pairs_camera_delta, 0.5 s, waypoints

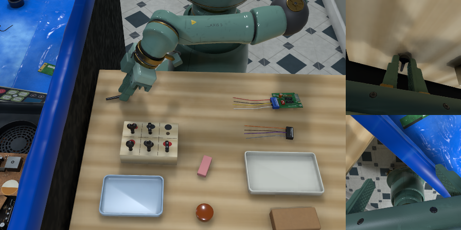R -191 -340 911, -2 61 79, -82 -46 34, 110. L -123 -57 926, -50 60 63, 17 77 -61, 17. Camera 721, 2 -61 -79

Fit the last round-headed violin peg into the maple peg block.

R: position x=+1 y=-1 z=+0 rotation rx=-0.1 ry=+0.0 rz=+0.0 | L: position x=+21 y=-8 z=-44 rotation rx=-14.7 ry=+28.6 rz=+3.0 grip=-17
